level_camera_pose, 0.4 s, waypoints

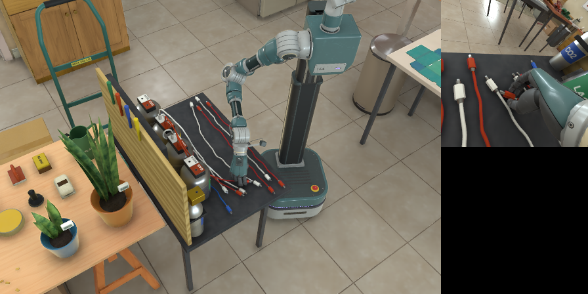R 121 1618 1142, 12 99 -2, -17 0 -99, 13, tips 15 32 125, 24 61 126, 6 60 125, -10 40 66, -22 39 60. Base. Camera 2334, 1 77 64, 100 -1 0
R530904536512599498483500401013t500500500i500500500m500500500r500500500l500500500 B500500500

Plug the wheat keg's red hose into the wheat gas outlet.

R530906537512599498483501401000t503531486i497485494m499487493r500500497l501500497
